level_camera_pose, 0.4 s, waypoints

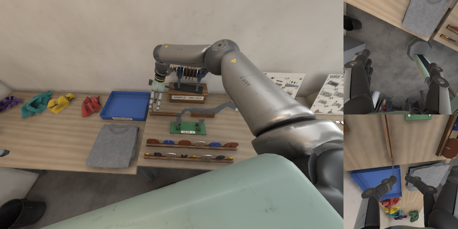R -106 556 538, -25 96 -12, -1 -13 -99, 18, tips 0 -19 145, 23 103 129, 0 17 146, -23 103 129. L -506 291 76, 0 100 0, 96 0 28, 126, tips 0 76 145, 23 -74 147, 0 -74 147, -23 -74 147. Base. Head -16 53. Camera 751, 0 80 59, 100 0 0
R473639384475596488499487401018t500500500i500500500m500500500r500500500 L373573269500600500596500528126t500500500i500500500m500500500r500500500 B500500500 E500500

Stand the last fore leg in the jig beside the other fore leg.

R464642390475596489498488401019m500501500 E501500
